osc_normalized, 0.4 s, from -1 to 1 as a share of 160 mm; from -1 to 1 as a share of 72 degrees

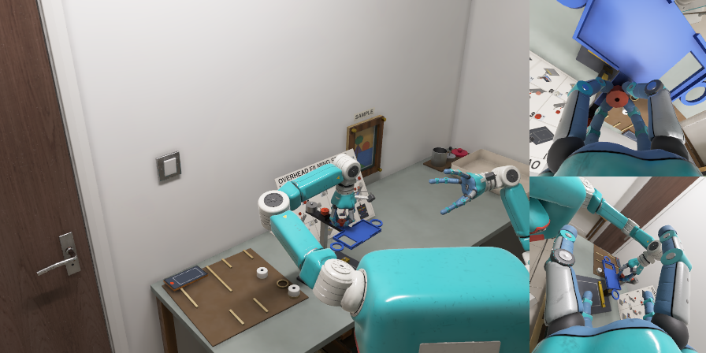R 391 -106 405, -28 96 -7, 96 28 1, 126, tips 0 -73 123, 72 0 123, 0 72 123, -72 0 123. L 491 193 239, 2 2 -100, -84 -55 -3, 22, tips 0 17 121, 18 0 122, 0 -18 122, -17 0 121. Base. Camera -1064 450 1253, 88 0 -47, -1 -100 -3

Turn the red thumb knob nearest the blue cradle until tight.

[0.000, 0.000, 0.000, 0.000, 0.000, 0.000, -1.00, 0.000, 0.000, 0.000, 0.000, 0.000, 0.000, 0.000, 0.000, 0.000, 0.000, 0.000, 0.000, 0.000, 0.003, -0.001, 0.012, 0.015, -0.653, 0.88, 0.000, 0.000, 0.000, 0.000, 0.000, 0.000, 0.000, 0.000, 0.000, 0.000, 0.000, 0.000, 0.000, 0.000, 0.000]
